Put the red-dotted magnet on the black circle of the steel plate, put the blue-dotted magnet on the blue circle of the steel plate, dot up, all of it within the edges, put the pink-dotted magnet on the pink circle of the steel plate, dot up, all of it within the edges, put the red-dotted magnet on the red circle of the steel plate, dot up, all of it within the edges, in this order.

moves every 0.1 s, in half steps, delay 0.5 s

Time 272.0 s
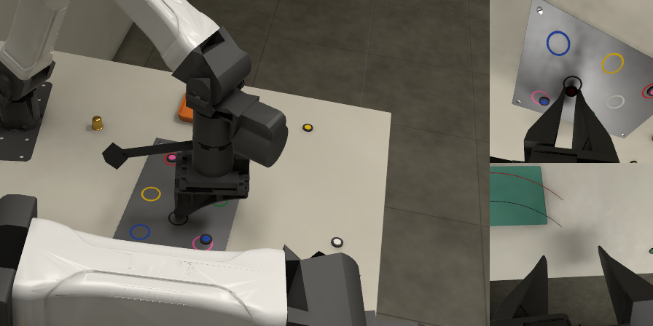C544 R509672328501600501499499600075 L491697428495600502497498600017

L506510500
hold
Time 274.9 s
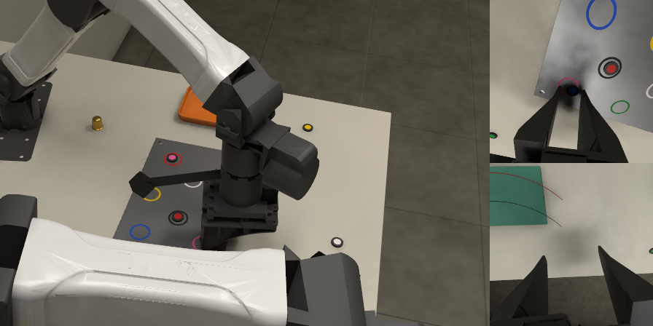C544 R509672328501600501499499600075 L501700418496600502499498600030

hold
L502502494498498500495
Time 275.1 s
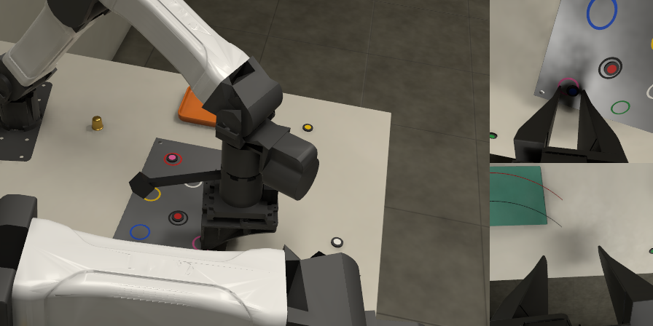C544 R509672328501600501499499600075 L501700418496600502499498600030

L500490496
L494476496
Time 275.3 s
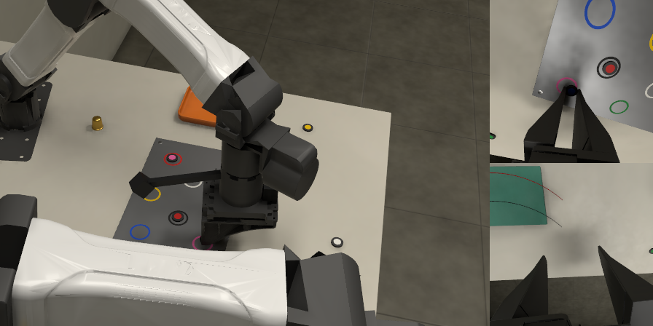C544 R509672328501600501499499600075 L501700418496600503499497600017

L474458498
L448446502
L413454509
L391472513502496504500
L389498513
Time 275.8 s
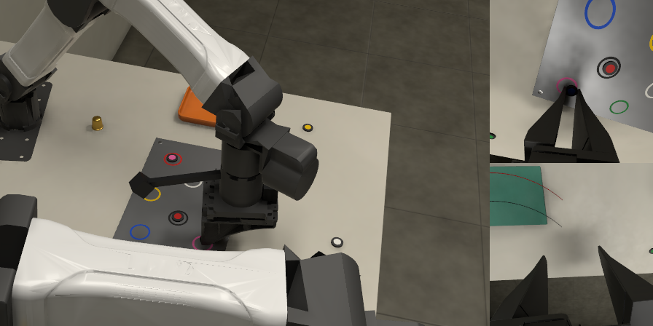C544 R509672328501600501499499600075 L501700418497600503499497600017

L409516507
L442528499498494500500
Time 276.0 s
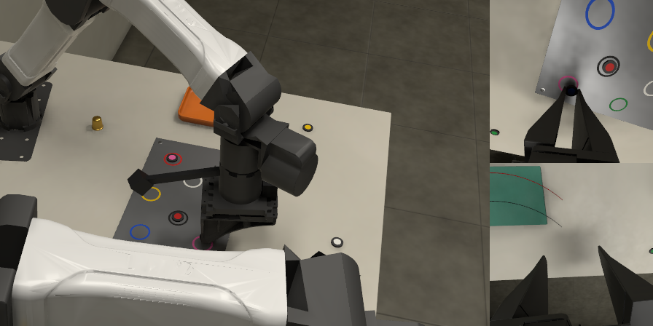C544 R509672328501600501499499600075 L500697418498600502499498600017

L473530492
hold
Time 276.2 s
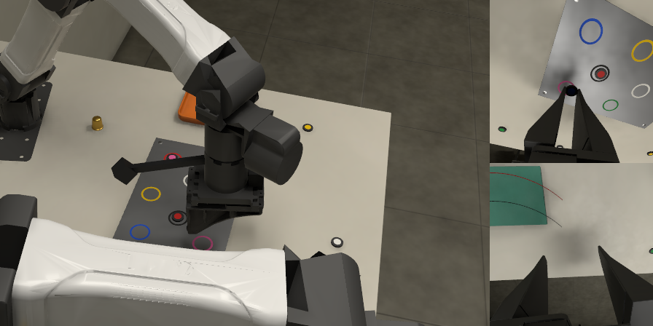C544 R509672328501600501499499600075 L494693419498600502500498600017

L503512486
hold
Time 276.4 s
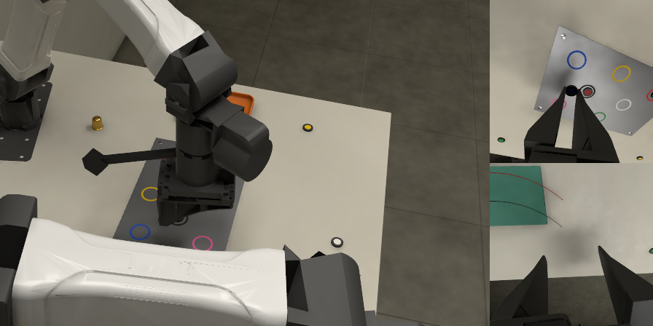C544 R509672328501600501499499600075 L484693421495600504500496600017

hold
L499506492498498500509
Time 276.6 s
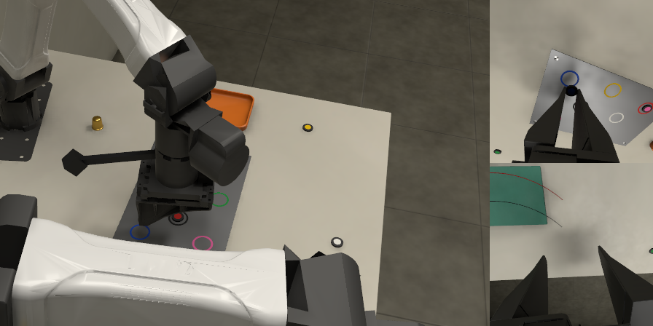C544 R509672328501600501499499600075 L478695422494600505500495600017

L494512494500498502500
L492516493
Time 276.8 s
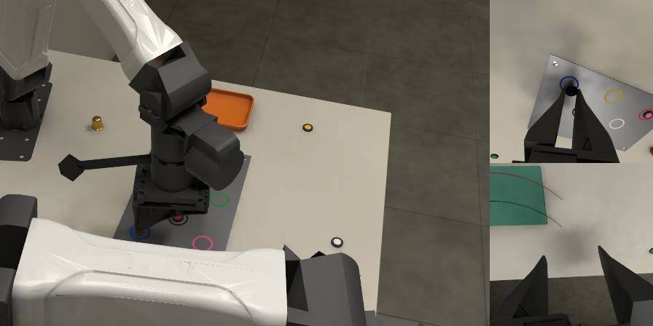C544 R509672328501600501499499600075 L478697422494600505499495600017

L494518494
L498516494
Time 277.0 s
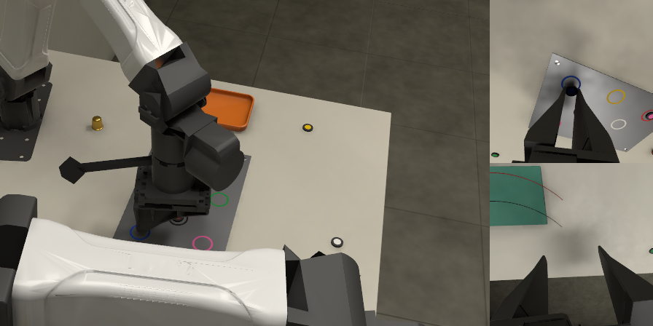C544 R509672328501600501499499600075 L478697421495600504499496600017

L500514494498498500516
hold
